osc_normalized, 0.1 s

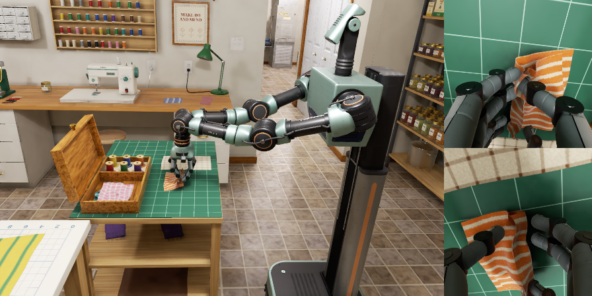R 673 -43 888, 4 2 -100, -99 12 -4, 30, tips 0 -24 145, 12 23 146, -12 23 146. L 666 51 903, 1 -2 -100, 100 9 1, 0, tips 0 7 146, 12 -5 148, -12 -4 148. Base. Camera 569 1316 1582, -4 -92 -40, -100 3 3

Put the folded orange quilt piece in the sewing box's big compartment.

[0.001, 0.002, -0.007, 0.000, 0.000, 0.005, 0.51, 0.000, 0.000, 0.000, 0.000, 0.000, 0.000, 0.000, 0.000, 0.000, 0.001, 0.000, 0.002, 0.000, 0.000, 0.000, 1.00, 0.000, 0.000, 0.000, 0.000, 0.000, 0.000, 0.000, 0.000, 0.000, 0.000, 0.000, 0.000]
